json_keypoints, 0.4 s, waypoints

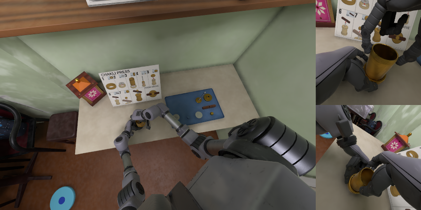R 440 -73 90, 0 0 -100, 80 60 0, 56, tips 15 10 124, 24 81 125, 5 81 125, -12 42 57, -28 40 52. L 445 -59 11, -22 -68 -70, -97 23 8, 43, tips 15 -8 125, 24 -85 126, 5 -45 63, -12 -43 55, -28 -40 51. Base. Camera 201 -38 913, 27 -25 -93, -68 -73 0
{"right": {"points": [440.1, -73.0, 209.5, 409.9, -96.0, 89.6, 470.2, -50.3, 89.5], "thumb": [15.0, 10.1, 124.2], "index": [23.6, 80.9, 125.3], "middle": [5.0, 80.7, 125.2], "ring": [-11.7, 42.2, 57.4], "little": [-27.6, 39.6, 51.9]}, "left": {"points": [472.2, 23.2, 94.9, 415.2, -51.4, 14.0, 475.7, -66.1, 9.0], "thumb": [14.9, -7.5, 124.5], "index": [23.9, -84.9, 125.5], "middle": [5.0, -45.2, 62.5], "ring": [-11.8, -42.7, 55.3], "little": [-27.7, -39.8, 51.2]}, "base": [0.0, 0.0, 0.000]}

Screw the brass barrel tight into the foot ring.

{"right": {"points": [439.8, -72.8, 209.5, 406.4, -98.1, 89.5, 472.9, -47.7, 89.4], "thumb": [14.9, 6.4, 124.4], "index": [23.6, 84.8, 125.2], "middle": [5.0, 85.4, 125.3], "ring": [-11.7, 41.2, 61.1], "little": [-27.6, 38.6, 54.9]}, "left": {"points": [471.8, 23.4, 94.8, 422.2, -53.1, 13.2, 468.1, -64.2, 9.4], "thumb": [19.8, -42.8, 118.4], "index": [20.9, -50.3, 117.5], "middle": [5.0, -44.5, 63.0], "ring": [-11.7, -42.8, 55.2], "little": [-27.5, -39.9, 51.1]}, "base": [0.0, 0.1, 0.000]}
